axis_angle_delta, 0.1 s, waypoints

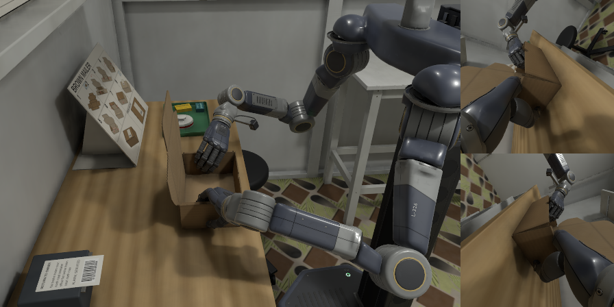R 503 -119 21, 53 19 -83, 1 97 23, 4, tips 11 40 119, 21 58 123, 4 60 122, -13 60 121, -28 64 109. L 519 115 20, 48 -25 -84, 15 97 -20, 4, tips 11 -40 120, 21 -58 124, 4 -60 124, -12 -61 121, -28 -64 110. Base. Camera 595 849 678, -14 -84 -53, -99 16 0

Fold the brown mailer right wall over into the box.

right position: 0.5 0.4 -2.0; rotation: -0.32 0.87 0.37 0.8; gripper: 0.0; thumb: 0.6 1.3 -0.4; index: 0.0 -0.8 -0.3; middle: 0.0 -0.1 0.0; ring: 0.1 -0.2 -0.1; little: 0.0 -0.1 0.0
left position: 0.3 -0.3 -1.6; rotation: -0.30 -0.26 -0.92 1.0; gripper: 0.0; thumb: 0.7 -1.6 -0.5; index: -0.1 0.9 -0.4; middle: 0.0 0.3 -0.1; ring: 0.0 0.2 -0.1; little: 0.0 0.3 -0.1
base: 0.0 0.0 0.0
